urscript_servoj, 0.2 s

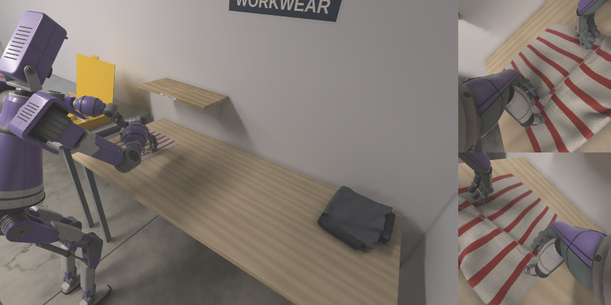R joints 63 21 -45 92 26 -86 37, 541 -80 832, -21 -2 -98, 97 9 -21, 44, tips 15 19 125, 22 76 126, 4 79 126, -13 78 122. L joints 91 36 -86 89 52 -62 49, 551 114 829, -21 4 -98, -96 19 22, 46, tips 15 -15 124, 21 -77 125, 3 -75 125, -13 -77 122. Torso joints 445. Base. Camera -288 -1125 1639, 74 42 -53, 53 -84 7
servoj([1.0993, 0.3614, -0.7804, 1.5985, 0.4528, -1.4957, 0.6509]) # right
rq_move(139) # right
set_thumb([0.015, 0.019, 0.125]) # right
set_index([0.022, 0.076, 0.126]) # right
set_middle([0.004, 0.079, 0.126]) # right
set_ring([-0.013, 0.078, 0.122]) # right
servoj([1.5820, 0.6301, -1.5028, 1.5578, 0.9116, -1.0903, 0.8535]) # left
rq_move(133) # left
set_thumb([0.015, -0.015, 0.124]) # left
set_index([0.021, -0.077, 0.125]) # left
set_middle([0.003, -0.075, 0.125]) # left
set_ring([-0.013, -0.077, 0.122]) # left
set_torso([0.445])
set_base([0.000, 0.000, 0.0000])

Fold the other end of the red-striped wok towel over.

servoj([1.0624, 0.3849, -0.7875, 1.6601, 0.3944, -1.4541, 0.6801]) # right
rq_move(120) # right
set_thumb([0.015, 0.014, 0.124]) # right
set_index([0.021, 0.080, 0.125]) # right
set_middle([0.004, 0.080, 0.125]) # right
set_ring([-0.013, 0.079, 0.121]) # right
servoj([1.5560, 0.6666, -1.5002, 1.6312, 0.8093, -1.0562, 0.9251]) # left
rq_move(121) # left
set_thumb([0.015, -0.014, 0.125]) # left
set_index([0.021, -0.080, 0.125]) # left
set_middle([0.004, -0.080, 0.126]) # left
set_ring([-0.012, -0.080, 0.121]) # left
set_base([0.000, 0.000, 0.0002])
